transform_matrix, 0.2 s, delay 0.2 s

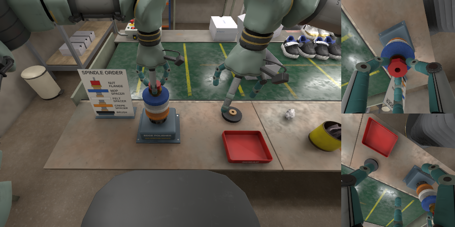R 431 -183 1081, 0 0 -100, -1 100 0, 114, tips 0 -65 146, 56 33 146, -56 33 146. L 509 56 1053, 0 0 -100, -100 -9 0, 42, tips 0 28 147, 26 -15 147, -25 -14 146. Base. Head 0 50. Camera 104 -1 1385, 64 0 -77, 0 -100 0
right matrix: -1.000 -0.008 0.002 0.431 -0.008 1.000 0.000 -0.183 -0.002 0.000 -1.000 1.081; gripper: 0.114; thumb: 0.000 -0.065 0.146; index: 0.056 0.033 0.146; middle: -0.056 0.033 0.146
left matrix: 0.086 -0.996 -0.001 0.509 -0.996 -0.086 0.001 0.056 -0.002 0.000 -1.000 1.053; gripper: 0.042; thumb: 0.000 0.028 0.147; index: 0.026 -0.015 0.147; middle: -0.025 -0.014 0.146
base: 0.000 0.000 0.000
head: 0.000 0.873

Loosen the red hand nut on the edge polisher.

right index: 0.056 0.032 0.146; middle: -0.056 0.032 0.146
left matrix: 0.433 -0.901 -0.002 0.509 -0.901 -0.433 -0.004 0.056 0.003 0.003 -1.000 1.053; gripper: 0.023; thumb: 0.000 0.002 0.134; index: -0.005 0.002 0.128; middle: 0.004 0.003 0.129
head: 0.000 0.871
